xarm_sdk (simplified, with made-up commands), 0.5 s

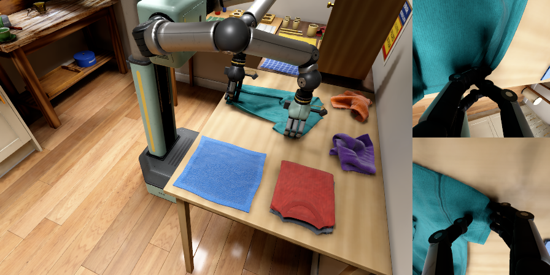R 645 -169 819, 0 0 -100, 9 -100 0, 31, tips 0 -25 145, 23 23 147, 0 24 146, -23 23 146. L 351 -74 831, -1 -35 -94, 8 -94 34, 0, tips 0 -4 140, 23 9 141, 0 -13 150, -23 8 141. Base. Camera 614 -1000 1508, -28 66 -70, 92 39 1
right.set_servo_cartesian([645.0, -169.2, 818.8, 180.0, 0.2, 5.2])
right.set_gripper_position(211)
right.move_thumb(0.0, -25.3, 144.6)
right.move_index(23.0, 23.2, 146.6)
right.move_middle(0.0, 23.7, 146.2)
right.move_ring(-23.0, 23.0, 146.4)
left.set_servo_cartesian([351.5, -73.9, 830.8, 159.9, 2.0, 4.3])
left.set_gripper_position(0)
left.move_thumb(0.0, -3.5, 140.5)
left.move_index(23.0, 8.7, 141.2)
left.move_middle(0.0, -12.6, 149.8)
left.move_ring(-23.0, 8.1, 140.8)
base.move(0.0, 0.0, 0.0)

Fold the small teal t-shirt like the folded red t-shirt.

right.set_servo_cartesian([644.0, -162.1, 814.6, 180.1, 0.3, 5.2])
right.set_gripper_position(122)
right.move_thumb(0.0, -17.7, 144.9)
right.move_index(23.0, 13.8, 146.6)
right.move_middle(0.0, 17.3, 146.5)
right.move_ring(-23.0, 13.6, 146.4)
left.set_servo_cartesian([351.8, -74.1, 830.8, 159.8, 2.1, 4.3])
left.set_gripper_position(2)
left.move_thumb(0.0, -15.4, 132.5)
left.move_index(23.0, 8.3, 141.0)
left.move_middle(0.0, 9.3, 140.4)
left.move_ring(-23.0, 8.4, 140.7)
base.move(0.1, 0.0, 0.0)
